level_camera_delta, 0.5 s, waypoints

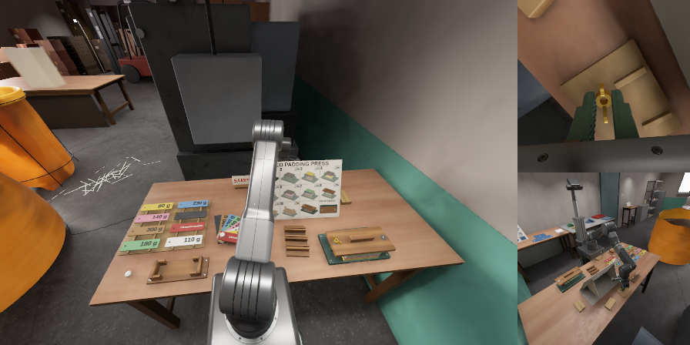R 138 705 815, 0 100 2, -41 1 -91, 16. Base. Camera 763, 0 64 77, 100 0 0

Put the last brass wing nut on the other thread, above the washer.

R615351487521503494485
